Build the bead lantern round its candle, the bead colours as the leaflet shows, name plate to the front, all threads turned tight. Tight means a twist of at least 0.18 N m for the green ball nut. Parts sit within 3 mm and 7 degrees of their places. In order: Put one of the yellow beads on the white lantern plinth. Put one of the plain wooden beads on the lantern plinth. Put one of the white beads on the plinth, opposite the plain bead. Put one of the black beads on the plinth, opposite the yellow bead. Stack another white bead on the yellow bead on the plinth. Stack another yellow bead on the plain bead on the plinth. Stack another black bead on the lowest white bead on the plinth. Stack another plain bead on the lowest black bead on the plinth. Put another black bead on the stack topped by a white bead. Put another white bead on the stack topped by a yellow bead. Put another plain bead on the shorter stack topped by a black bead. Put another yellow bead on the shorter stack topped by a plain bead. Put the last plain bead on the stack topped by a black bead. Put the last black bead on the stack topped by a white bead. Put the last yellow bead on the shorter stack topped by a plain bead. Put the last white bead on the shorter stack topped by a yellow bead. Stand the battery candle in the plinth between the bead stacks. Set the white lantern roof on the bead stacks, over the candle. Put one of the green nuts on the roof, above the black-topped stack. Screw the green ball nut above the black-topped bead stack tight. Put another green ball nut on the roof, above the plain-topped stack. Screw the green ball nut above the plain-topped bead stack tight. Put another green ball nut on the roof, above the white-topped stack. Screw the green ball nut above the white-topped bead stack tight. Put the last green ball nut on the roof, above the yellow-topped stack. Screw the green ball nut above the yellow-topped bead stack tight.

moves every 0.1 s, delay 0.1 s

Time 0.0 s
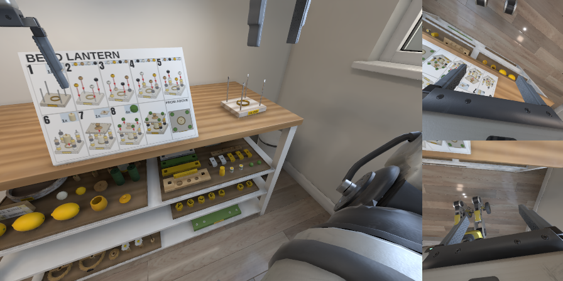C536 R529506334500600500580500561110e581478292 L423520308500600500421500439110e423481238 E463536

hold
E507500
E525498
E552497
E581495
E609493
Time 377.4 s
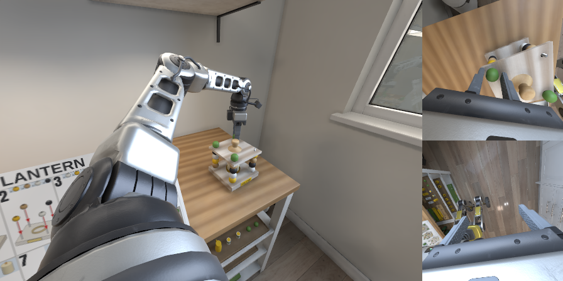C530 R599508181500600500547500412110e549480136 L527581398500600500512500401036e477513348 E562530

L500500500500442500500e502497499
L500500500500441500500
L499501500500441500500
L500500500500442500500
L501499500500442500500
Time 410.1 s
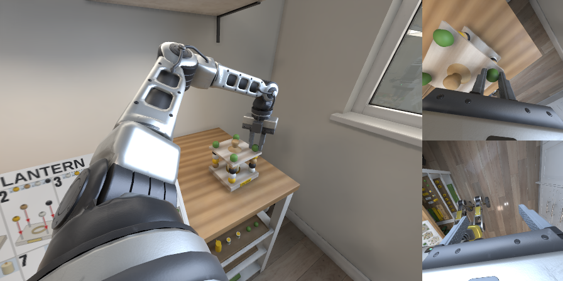C530 R599508181500600500547500412110e549480136 L542581375500600500582500443026e479508346 E562530

L498501501500559500500e495510504
L498501501500559500500
L497501501500558501500
L497501501500558501500
L498501501500558501500
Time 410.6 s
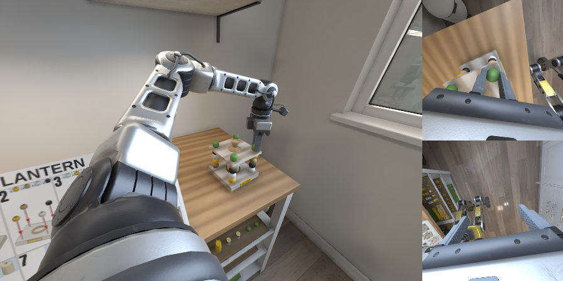C530 R599508181500600500547500412110e549480136 L543581375501600500484500401026e477512347 E562530

L498501501501559501500e497507502
L498501501501559500500
L498501501500558501500
L498501501500558501500
L498501501500552500500
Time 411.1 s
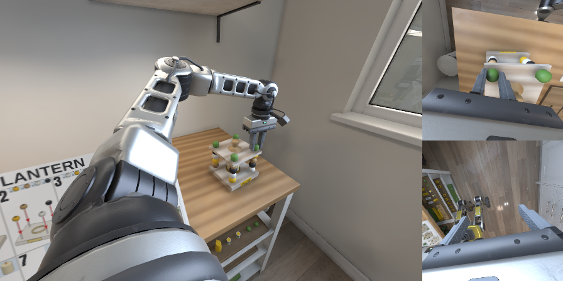C530 R599508181500600500547500412110e549480136 L543581375500600500404500471026e476514348 E562530

L498501501500540500500
L499500501500525500500
L499500501500511500500
hold
hold
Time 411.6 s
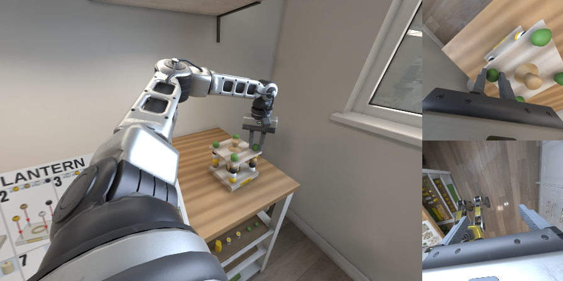C530 R599508181500600500547500412110e549480136 L542581375500600500406500534026e476515349 E562530

L499500501500499500510
hold
hold
L500500500
L501500499500496500500
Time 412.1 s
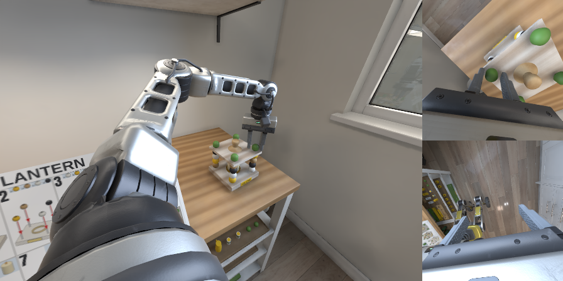C530 R599508181500600500547500412110e549480136 L542581376500600500406500534036e476515349 E562530

L500500500500475500500
L500500500500453500500
L500500500500443501500
L500500500500442501500
L501500500501442500500
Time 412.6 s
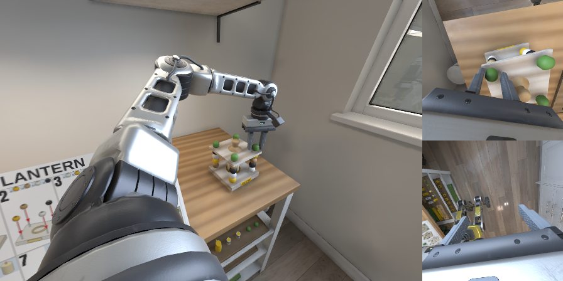C530 R599508181500600500547500412110e549480136 L542581375500600500403500475036e477513348 E562530

L500500499500441500500
L500500500500441500500
L500500500500442500500
L500500500500442500500e501495498
L500500500500441500500
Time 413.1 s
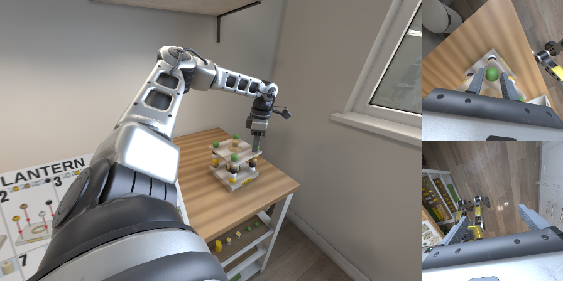C530 R599508181500600500547500412110e549480136 L542581375500600500480500402036e479509346 E562530

L500500500500441500500
L500500500501442500500
L500500500501442500500
L500500500500441500500e504493496
L500500500500441500500
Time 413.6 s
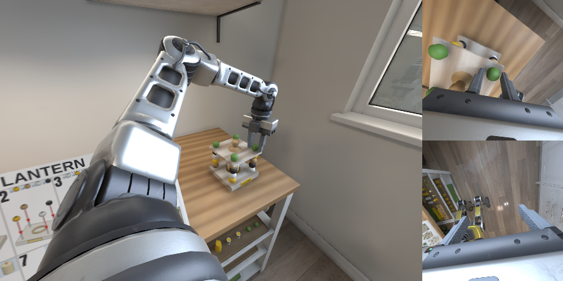C530 R599508181500600500547500412110e549480136 L542581375500600500580500439036e481505344 E562530

L500500500500442500500
L500499500500442500500
L500499500500441500500
L500500500500441500500e507492494
L500500500500444500500e502499499
